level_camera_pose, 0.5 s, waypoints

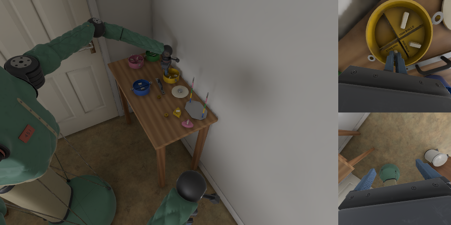R 76 803 206, 0 100 0, 6 0 -100, 110. L 0 1087 1289, 1 100 0, -30 0 -95, 7. Base. Camera 1129, 1 78 63, 100 -2 0
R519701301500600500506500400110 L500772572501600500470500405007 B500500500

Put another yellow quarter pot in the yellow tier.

L500770572501600500470500405026
